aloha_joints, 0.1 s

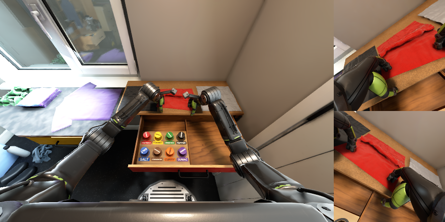R joints 32 17 -23 97 20 -87 28, 550 -151 129, -7 13 -99, 100 -1 -7, 56, tips 15 11 124, 24 82 126, 6 83 125, -10 40 66, -22 39 59. L joints 48 11 -46 83 23 -82 46, 577 32 129, -8 -12 -99, -100 1 8, 56, tips 15 -11 124, 23 -82 126, 6 -83 125, -10 -41 66, -22 -39 60. Torso joints 352. Base. Head 0 50. Camera 100 0 654, 64 0 -77, 0 -100 0
[0.833, 0.192, -0.811, 1.446, 0.393, -1.425, 0.810, 0.58, 0.015, -0.011, 0.124, 0.023, -0.082, 0.126, 0.006, -0.083, 0.125, -0.010, -0.041, 0.066, -0.022, -0.039, 0.060, 0.567, 0.289, -0.398, 1.691, 0.349, -1.527, 0.496, 0.59, 0.015, 0.011, 0.124, 0.024, 0.082, 0.126, 0.006, 0.083, 0.125, -0.010, 0.040, 0.066, -0.022, 0.039, 0.059, 0.352, 0.000, 0.000, 0.000, 0.001, 0.873]

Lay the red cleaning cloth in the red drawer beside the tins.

[0.806, 0.204, -0.814, 1.506, 0.384, -1.456, 0.833, 0.58, 0.015, -0.011, 0.124, 0.023, -0.082, 0.126, 0.006, -0.082, 0.125, -0.010, -0.041, 0.066, -0.021, -0.039, 0.060, 0.545, 0.300, -0.393, 1.720, 0.353, -1.538, 0.501, 0.58, 0.015, 0.012, 0.125, 0.024, 0.082, 0.126, 0.006, 0.082, 0.126, -0.010, 0.040, 0.065, -0.022, 0.039, 0.059, 0.352, 0.000, 0.000, 0.000, 0.004, 0.872]
